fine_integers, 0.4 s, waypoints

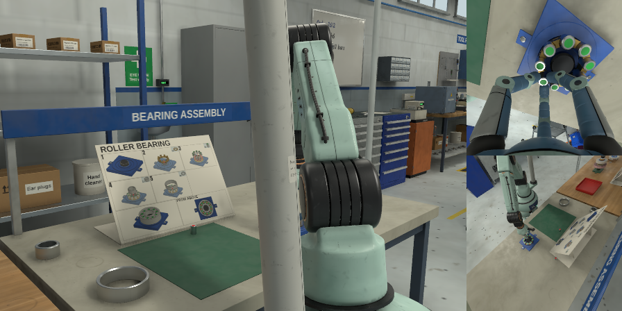R 363 -374 934, -1 0 -100, -2 -100 0, 13, tips 0 -16 146, 11 6 146, -13 8 146. Base. Camera -396 603 1327, 71 -68 -17, -69 -72 1
36281,-37423,93441,-31372,276,174,1299,0,-1558,14566,1116,627,14607,-1300,769,14610,0,0,0

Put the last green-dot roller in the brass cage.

36290,-37404,92917,-31379,272,158,12,0,-891,14276,285,107,14121,-407,314,14188,-3,0,0
